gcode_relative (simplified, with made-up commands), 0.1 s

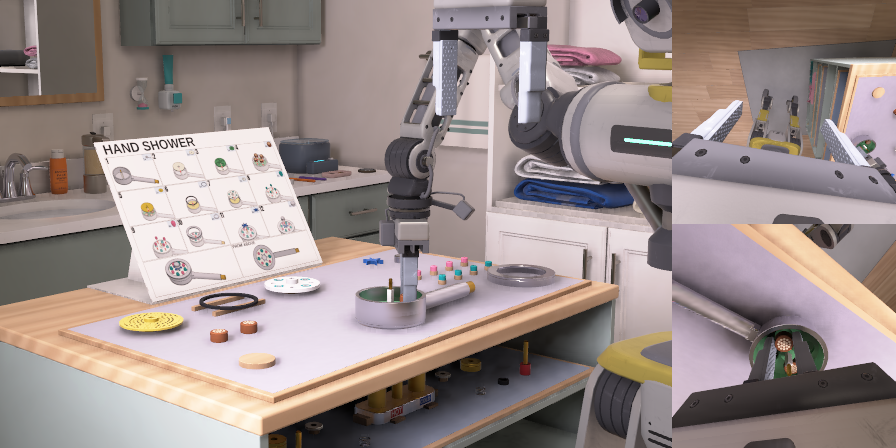R 120 -448 53, 0 0 -100, 50 87 0, 24. L 401 44 377, 0 0 -100, 0 -100 0, 110. Base. Camera 1066 803 442, -54 -83 -18, -84 54 0

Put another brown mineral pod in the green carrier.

T1 G91 G1 X-0.2 Y0.3 Z-3.5 A0.0 B0.0 C0.0 S18.4
